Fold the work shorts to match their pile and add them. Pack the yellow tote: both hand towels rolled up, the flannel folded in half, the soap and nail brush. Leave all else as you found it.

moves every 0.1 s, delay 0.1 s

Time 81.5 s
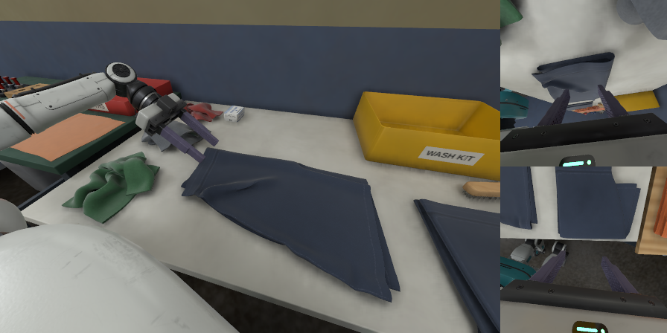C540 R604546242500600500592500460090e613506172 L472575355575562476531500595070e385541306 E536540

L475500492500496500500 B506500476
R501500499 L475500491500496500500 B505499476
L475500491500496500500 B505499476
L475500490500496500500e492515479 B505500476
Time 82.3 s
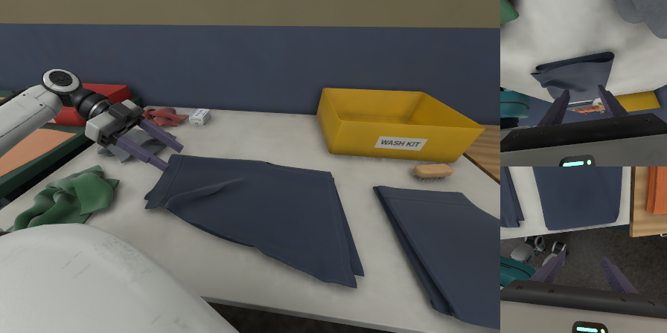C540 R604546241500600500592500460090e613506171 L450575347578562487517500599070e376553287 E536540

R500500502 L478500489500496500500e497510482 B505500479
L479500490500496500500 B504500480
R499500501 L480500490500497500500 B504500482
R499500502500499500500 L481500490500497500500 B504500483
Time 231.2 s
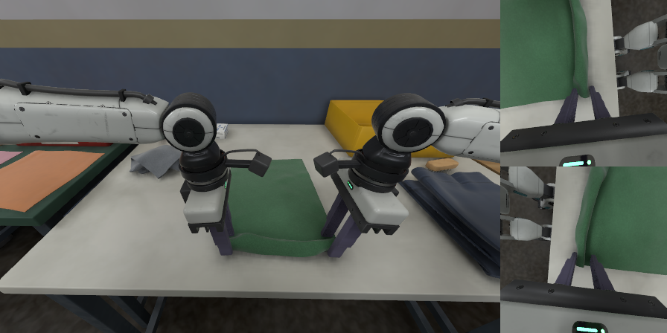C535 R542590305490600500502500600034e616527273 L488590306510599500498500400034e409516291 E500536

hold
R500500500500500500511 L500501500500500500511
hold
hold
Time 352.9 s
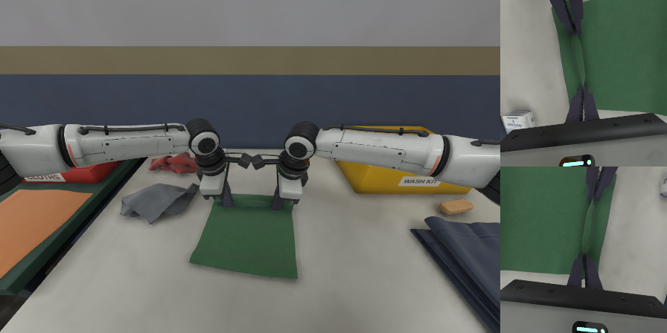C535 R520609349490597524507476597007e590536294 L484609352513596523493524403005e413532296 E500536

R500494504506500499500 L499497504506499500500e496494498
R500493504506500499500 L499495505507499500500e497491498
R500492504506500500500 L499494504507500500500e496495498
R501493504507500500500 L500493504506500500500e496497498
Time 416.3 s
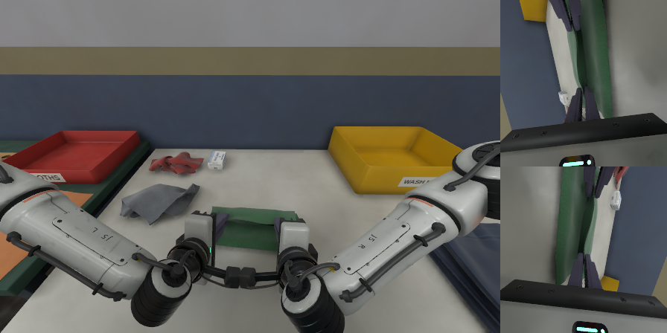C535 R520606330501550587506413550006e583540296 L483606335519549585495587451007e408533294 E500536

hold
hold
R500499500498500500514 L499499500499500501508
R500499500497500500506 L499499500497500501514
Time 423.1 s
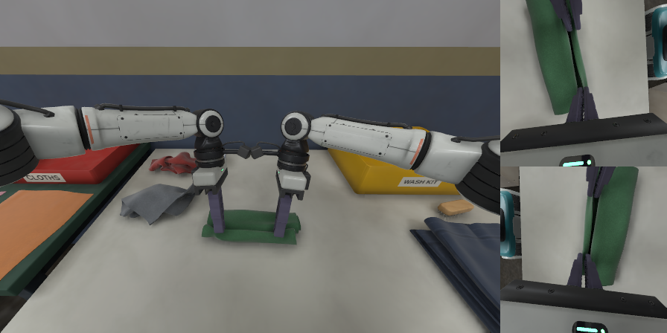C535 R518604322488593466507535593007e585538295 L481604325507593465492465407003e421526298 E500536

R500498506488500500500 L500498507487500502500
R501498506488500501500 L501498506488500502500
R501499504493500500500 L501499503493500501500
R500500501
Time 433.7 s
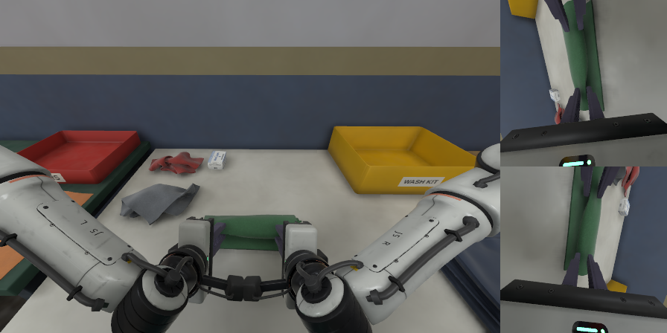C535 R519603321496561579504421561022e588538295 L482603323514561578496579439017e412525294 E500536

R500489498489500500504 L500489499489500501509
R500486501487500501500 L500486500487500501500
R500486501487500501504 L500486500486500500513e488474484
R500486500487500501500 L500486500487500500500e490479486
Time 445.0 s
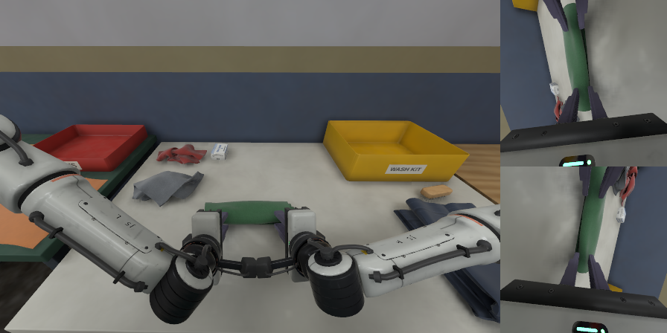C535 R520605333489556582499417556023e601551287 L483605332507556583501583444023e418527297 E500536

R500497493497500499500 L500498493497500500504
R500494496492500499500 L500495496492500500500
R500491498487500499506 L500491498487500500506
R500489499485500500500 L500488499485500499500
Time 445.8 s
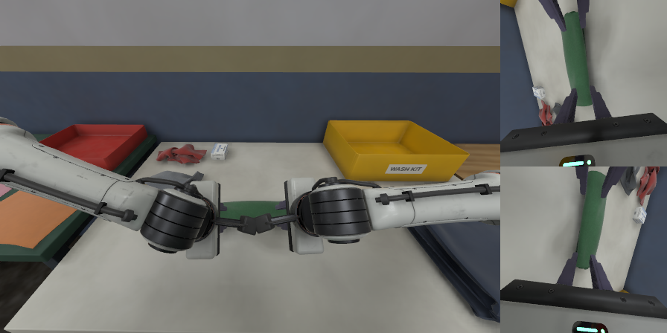C535 R520597331490579560498440580034e602541287 L482597329507579561502561421032e409516291 E500536

R500497513482500499500 L500497512482500500504e497497497
R500498516481500500500 L499499516482500499500e501500500
R499498515482500500504 L499497516482500499500
R499497515483500499500 L500497515482500499500
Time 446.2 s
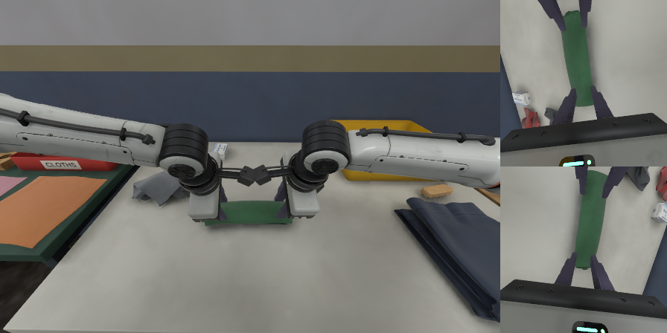C535 R520595336490593537497463593038e599535289 L482595335508592538502538407036e407514289 E500536

R500497516482500499500 L500498515482500499504
R500497516482501500500 L499498515482500499500
R499497514484501500500 L500497514484500499500
R500498509490500500500 L500497508490500500500
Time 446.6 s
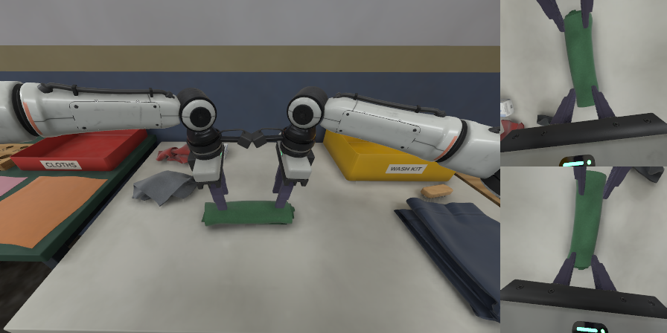C535 R520594342490599510498490599038e590535293 L482594341509599511503511401040e413518293 E500536

R500499503497500500505 L500499503
hold
hold
hold
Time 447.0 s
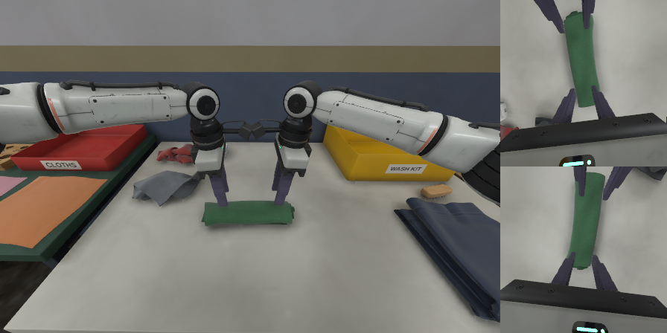C535 R520593344490599504497496600043e585535295 L482594343509600505503505400040e417520295 E500536

R501501501500500500497
hold
R500500500
hold
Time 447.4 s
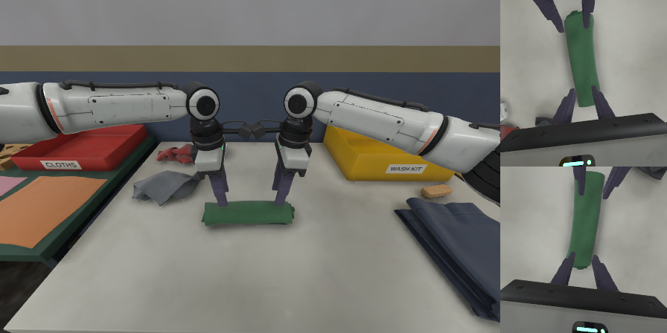C535 R520594344490599504497495600043e585535295 L482594343509599505503505400040e416520295 E500536

hold
R495499498500500499510 L483490491501500500505
R490498497499499498520 L467479482503500500500e462486480
R487496497 L460474478504500499500e457484474
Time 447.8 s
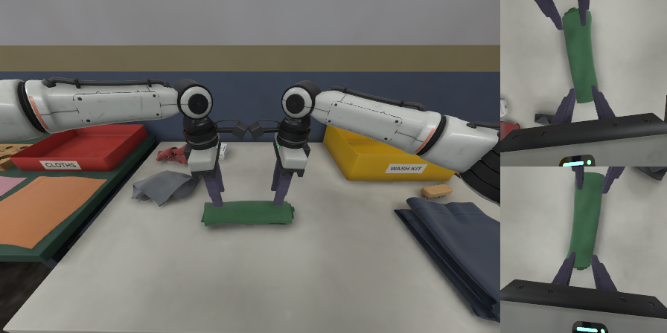C535 R518593343491600504497496600040e584535295 L477591340508599507503507400040e413519293 E500536

R488496497499499499524 L461476478503500499507e459488472
R489498497498499499500 L462477478502500500500
R488498497498499498510 L461476478502500500503
R488497497 L461476478502501500500
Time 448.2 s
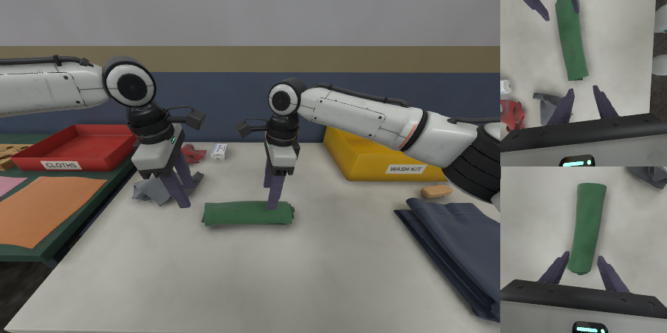C535 R513592342493600501495498600079e579534297 L461580331510599513503512401050e394514281 E500536

R488497497499499499508 L461476478502501500500
R487499499499500498500 L464478477504500501500e471501464
R484501500499500498509 L467480475505500501500e473503463
R483502499500500498500 L468481474505500501500e474509463
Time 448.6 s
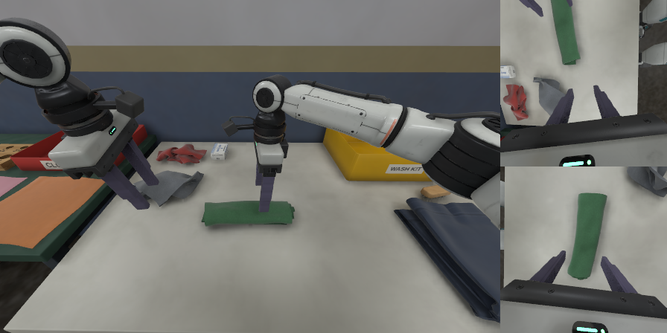C535 R507591342496600500495500600097e572532298 L444570322510598519502519402050e380514266 E500536

R484502499501500498508 L468481475506500501500e476512462
R484502500501500498500 L468481475506500501500
R485502500500500498500 L470483476505500501500
R491501500 L481490485
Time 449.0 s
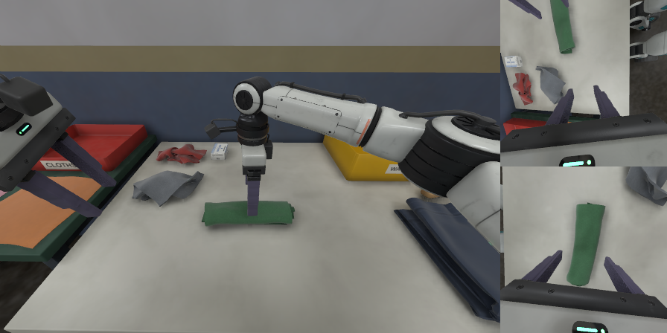C535 R500592341499600500495500600105e564532299 L430562311509595528503528404050e369520250 E500536

L493497495500500500500
R500500501
hold
hold
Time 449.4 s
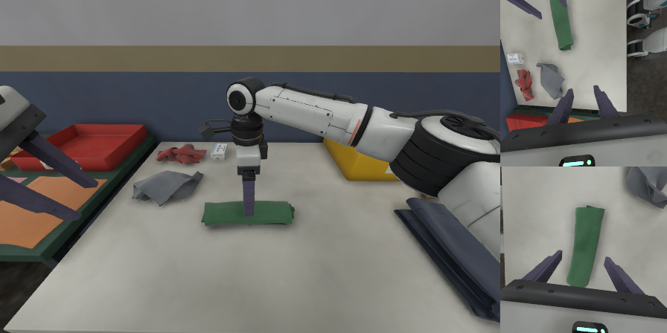C535 R499592341500600500495500600105e561532299 L427560308510595530503530405050e366523244 E500536

hold
R500501499 B501500500
R500500497 B503500500
R500500495 B506500500
R501500492 B508500500
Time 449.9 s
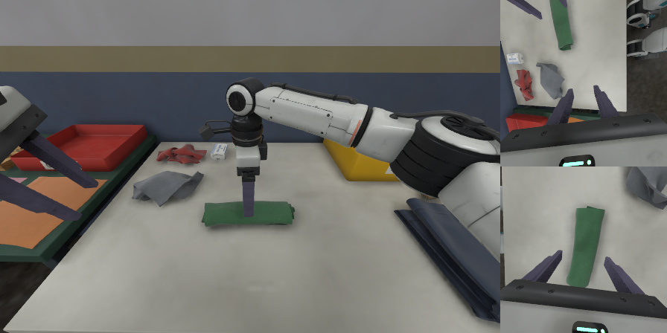C535 R499593341500600500494500600105e561532299 L427560308509595530502529404050e366523244 E500536

R501500489e506496500 B511500500
R500500487 B513500500
R500500487 B514500500
R500501486 B514500500
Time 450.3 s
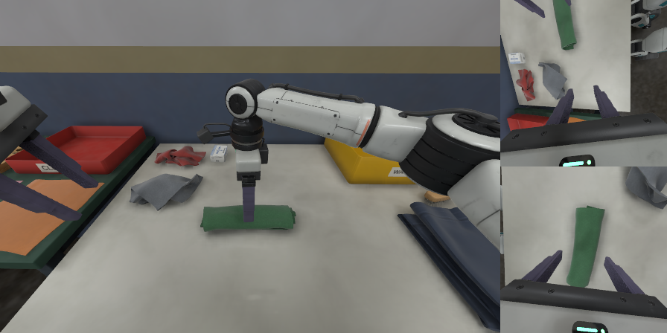C535 R499592336500600500495500600105e564531299 L427560308510595529502529404050e366523244 E500536

R500500485 B514500500
R500500486 B514500501
R500500488 B513500501
R500500489 B511500500
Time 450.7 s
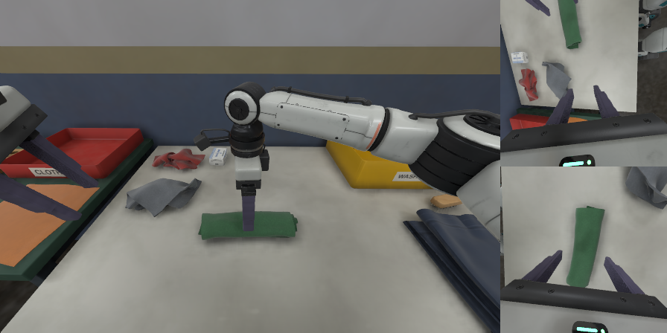C535 R499592330500600500495500600105e567531299 L427560308510595529502529404050e366523244 E500536

R500500490 B509500500
R500500493 B506500500
B503500500
R501499499
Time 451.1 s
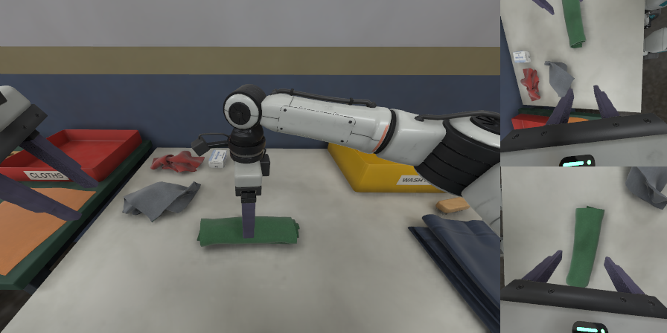C535 R499593326500600500495500600105e568532299 L427560308510595529502529404050e366523244 E500536

B500500501
R502500500 B500500502
L498500499 B500500504
R502500500500501500500 L498500499500499500500 B500500505
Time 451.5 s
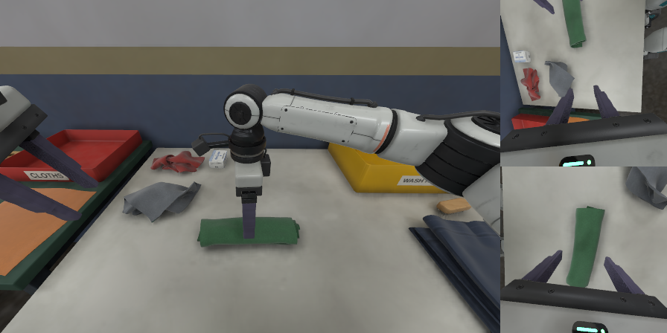C535 R499592326500600500495500600105e569532299 L427560308509595529502529404050e366523244 E500536

R502500500 L498500498 B500500506
R504500500500501500500 L498500499 B500500507
R505500500 L498500499 B500500508
R506500500500501499500 L498500499 B500500509
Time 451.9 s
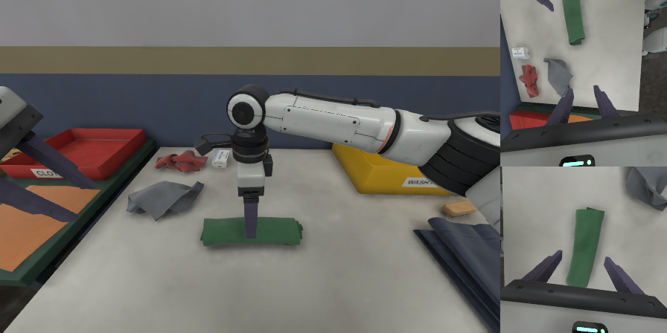C535 R500592326500600500496500600105e570532299 L426560308509595530503529404050e366523244 E500536

R506500500500502499500 L498500498500499500500 B500500511
R507500500500502500500 L498500498 B500500512
R508500500500502500500 B500500513
R510500500500502500500 L499500499 B500500514
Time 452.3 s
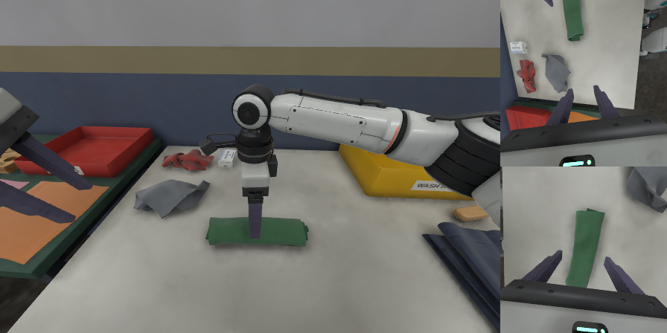C535 R503592326500600500498500600105e572532298 L425560307509595530504529405050e366524243 E500536

R510500500500503500500 L498500499500499500500 B500500515
R511500499500503500500e512497497 L498500498 B500500516
R512500499500503500500 B500500517
R513500499500503500500 L499500499 B500500518
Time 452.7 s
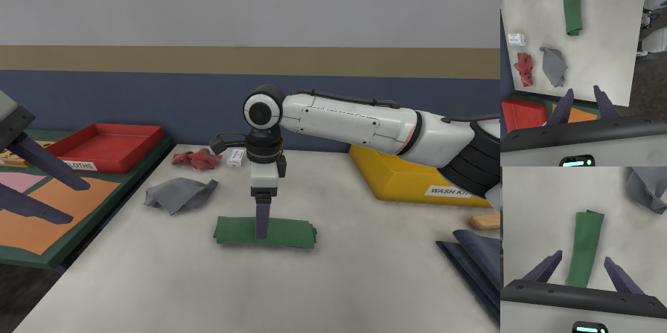C535 R507593326500600500502500600105e577531297 L425560307509595530505530405050e365525242 E500536

R513500499500503500500 L498500499 B500500518
R514500499500503500500 B500500519
R515500498500504500500 L499500499500499500500 B500500520
R515500498500504500500 L499500499 B500500521
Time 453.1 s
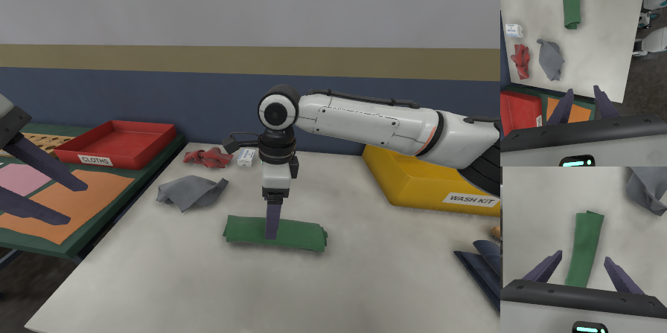C535 R513592325500600500507500600105e582531296 L424560306509595530505530405050e365525242 E500536

R515500498500504500500 L498500499 B500500522
R516500497499504500500 L498500499 B500500522
R517500497499504500500 L499500499 B500500523
R518500497500504500500 L500500499 B500500523
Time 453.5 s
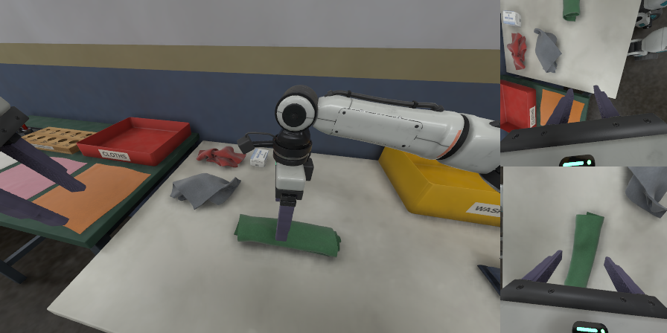C535 R520592324500600500513500599105e589532294 L423560306509595530506530405050e365525241 E500536

R518500496500504499500 B500500524
R518500496500505499500 L499500499 B500500524
R518500496500505500500e517498491 L499500499500499500500 B500500524
R519500495500505500500e518498490 B500500524
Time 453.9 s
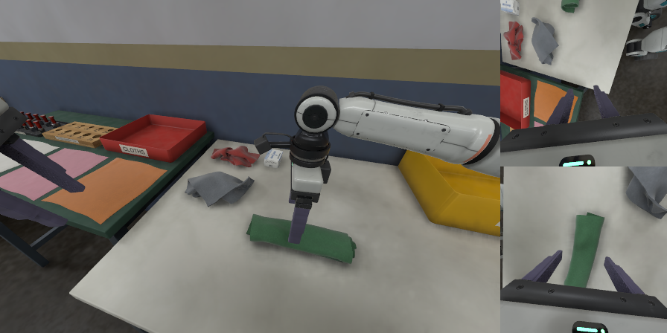C535 R528592322500600500520500598105e595532291 L423560305509595530506530405050e365526241 E500536

R519500494499505500500e517499490 B500500525
R518500494499505500500 B500500525
R518500494500505500500 L499500500 B500500525
R519500494500505500500 B500500525
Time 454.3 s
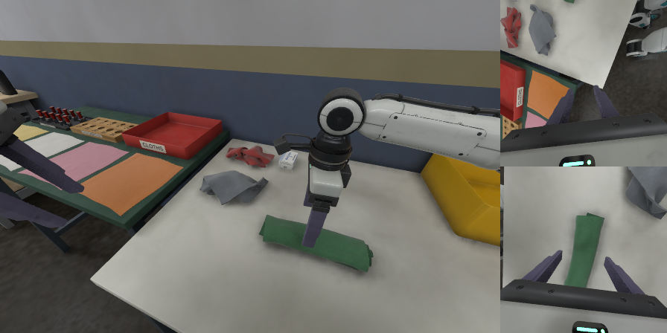C535 R536593320500600500527500596105e603532286 L423560305508595530507530405050e365526241 E500536

R519500493500504500500 B500500525
R518500492499505500500 B500500524
R518500492499505499500 B500500524
R518500492500505499500 L501500501 B500500524
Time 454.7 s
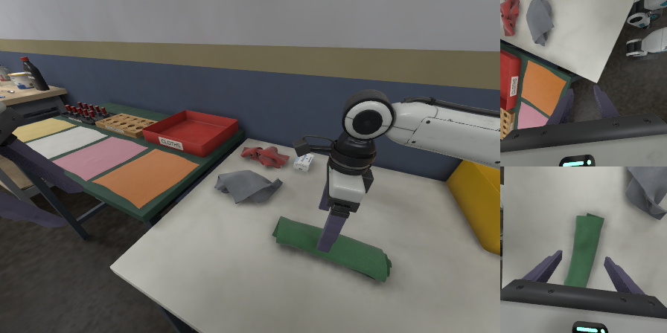C535 R544592317499600500534500594105e610533281 L423560305508595530507530405050e365526240 E500536

R518500493500505500500 B500500524
R518500492500505500500 B500500523
R517500491500504500500 B500500523
R516500491500504500500 B500500523
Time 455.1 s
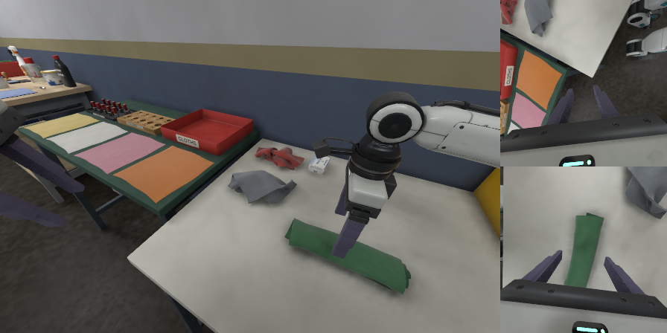C535 R552593313500600500541500591105e616534275 L423560305508595530507530405050e365526241 E500536

R516500491499505500500 L501500500 B500500522
R516500491499505500500 L501500501500501501500 B500500521
R515500491500504500500 L502500501 B500500520
R515500491500504500500 B500500520
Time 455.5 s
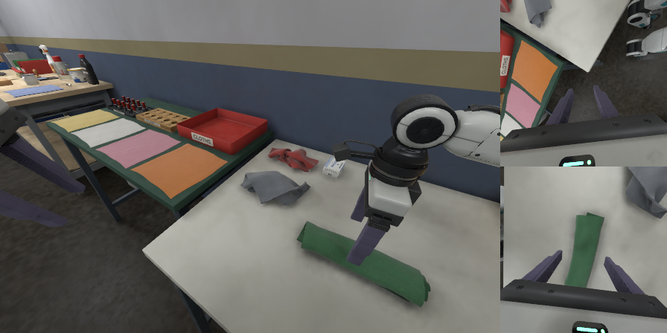C535 R559592309500600500547500588105e621534269 L423560306508595530506530405050e365525241 E500536

R514500492500504499500 L501500501 B500500519
R513500492500504499500 B500500518
R513500492500504500500 L501500501 B500500517
R512500492500504500500 L501500501 B500500517
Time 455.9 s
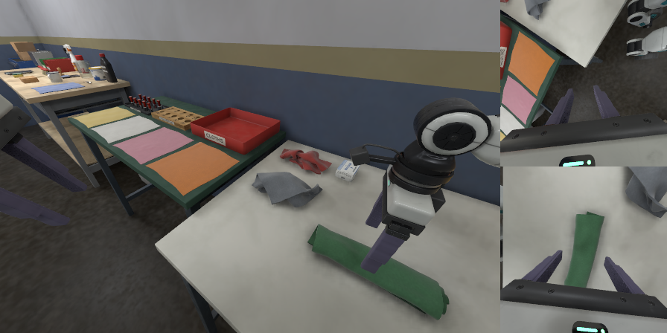C535 R565593305500600500553500585105e626535263 L424560306508595530506530405050e365525242 E500536

R511500492500503500500 L501500501500501500500 B500500516
R510500492499503500500 L501500501 B500500515
R510500492499503500500 L502500501 B500500513
R510500492500503500500 L502500501 B500500512
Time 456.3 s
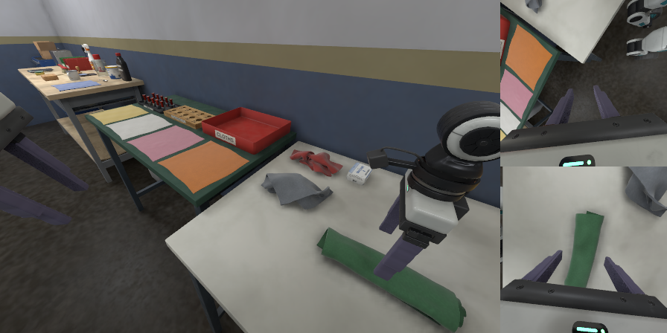C535 R570592302500600500557500582105e629536257 L424560306508595530505530405050e365525242 E500536

R509500493500503500500 L502500502 B500500511
R508500494500502500500 L502500501500501500500 B500500510
R507500494500502500500 L502500501 B500500509
R506500494500502500500 L502500501 B500500508
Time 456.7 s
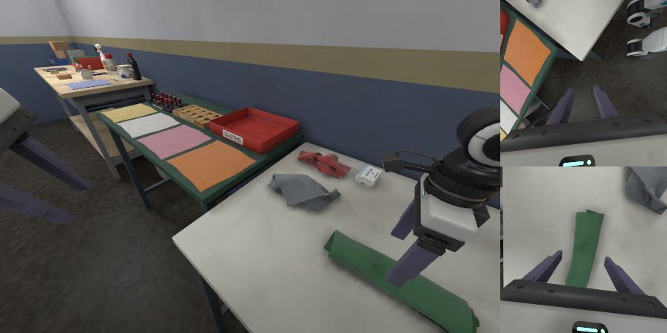C535 R574592299500600500560500580105e631536252 L425560307508595530504530405050e366524243 E500536

R506500495500502500500 L501500502 B500500507
R505500496 L501500502 B500500505
R504500497499501500500 L502500502500501500500 B500500504
R503500497 L502500501 B500500503
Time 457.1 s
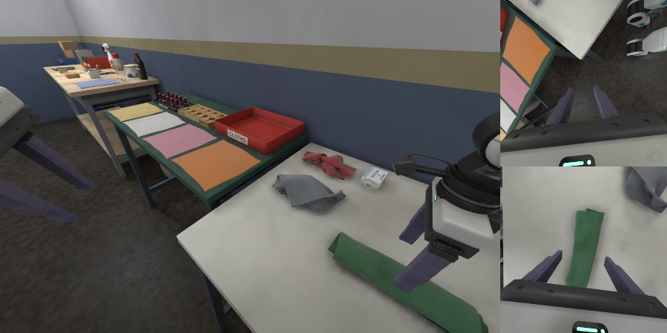C535 R576592297500600500562500578105e633537248 L426560308509595530504530405050e366524244 E500536

R503500498500501500500 L502500501
R502500498 L502500501
R501500498500501500500 L502500502500501500500
R501500499
